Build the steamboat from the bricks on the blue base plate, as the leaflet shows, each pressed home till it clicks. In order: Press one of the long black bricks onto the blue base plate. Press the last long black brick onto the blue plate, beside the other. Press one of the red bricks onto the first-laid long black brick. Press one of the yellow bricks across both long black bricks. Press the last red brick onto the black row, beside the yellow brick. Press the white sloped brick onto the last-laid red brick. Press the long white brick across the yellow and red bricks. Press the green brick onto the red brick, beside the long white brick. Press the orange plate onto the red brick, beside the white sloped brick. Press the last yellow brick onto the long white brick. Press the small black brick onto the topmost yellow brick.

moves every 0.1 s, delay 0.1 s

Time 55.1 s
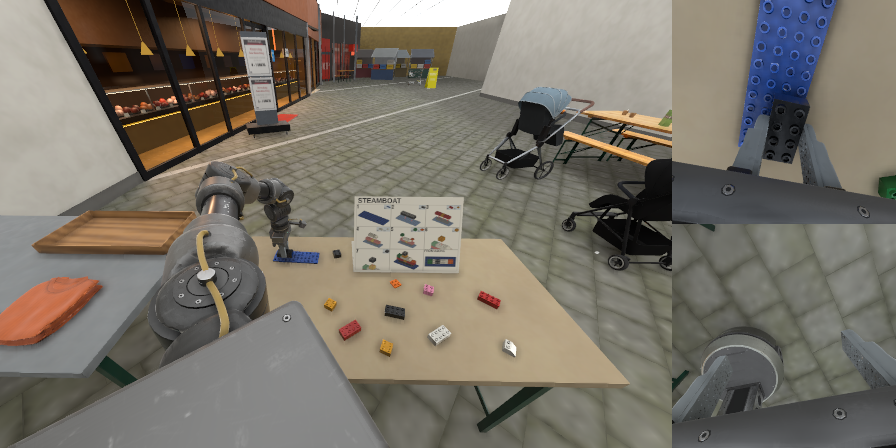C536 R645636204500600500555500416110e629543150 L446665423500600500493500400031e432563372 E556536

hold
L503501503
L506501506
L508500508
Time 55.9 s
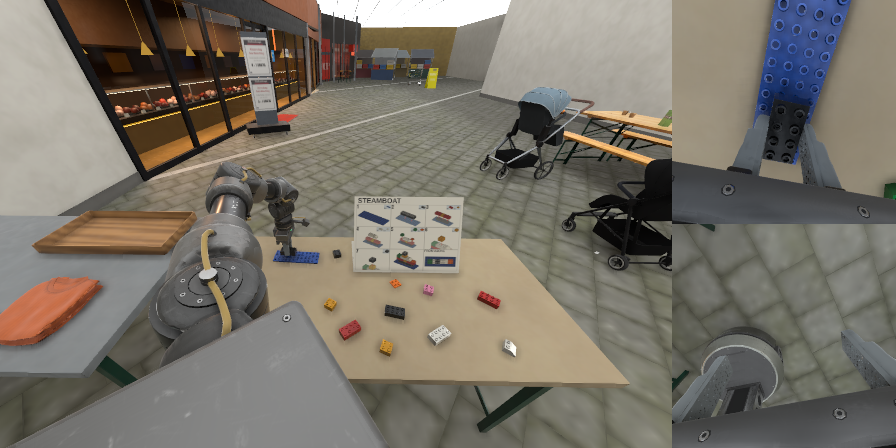C536 R645636204500600500555500416110e629543150 L449666426500600500492500400031e437564374 E556536

hold
hold
L500503500
L500507500500500501500
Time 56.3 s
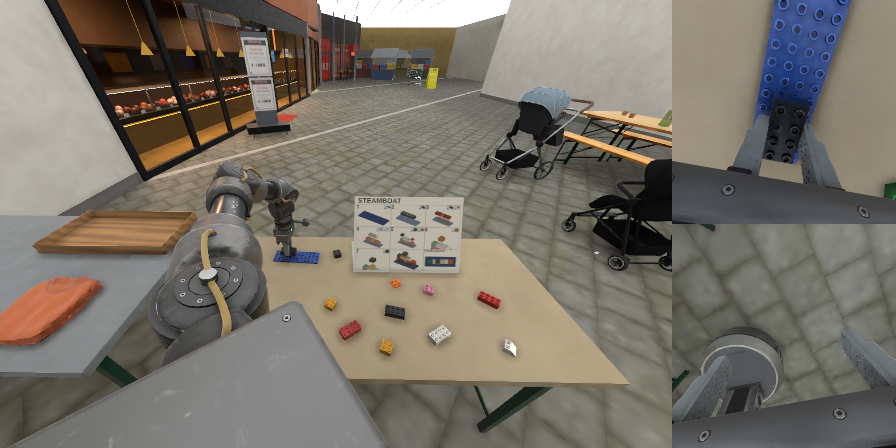C536 R645636204500600500555500416110e629543150 L449666426500600500492500400031e437564374 E556536

L499508500
L500507500
L499506500
L500505500
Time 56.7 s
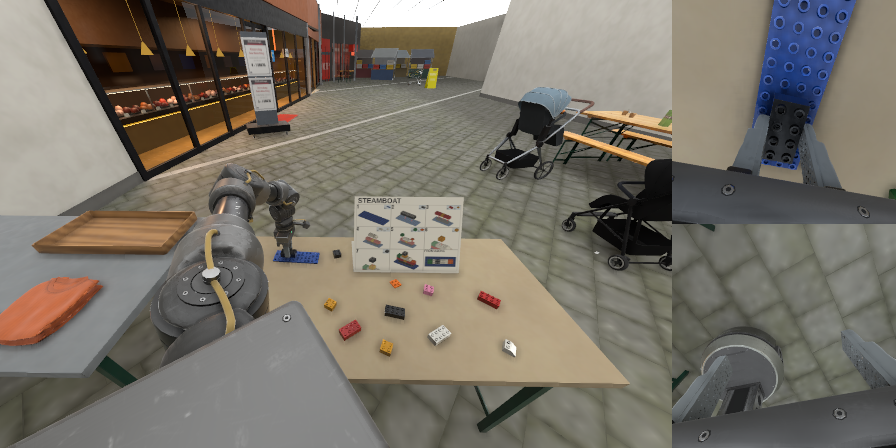C536 R645636204500600500555500416110e629543150 L449669426499600499492499400031e439566374 E556536

L500503500
hold
hold
L500500500
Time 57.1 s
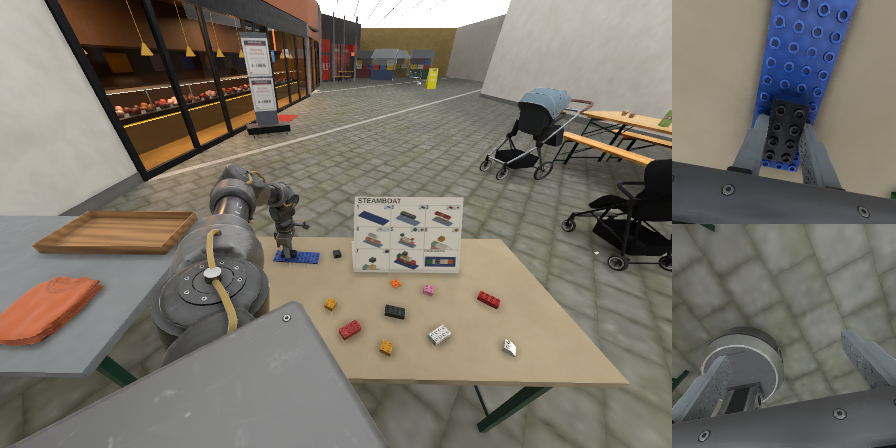C536 R645636204500600500555500416110e629543150 L449669426500600500492500400031e439566375 E556536

L500498500
L501498501500500501500
L501498501500501501500
L501501501
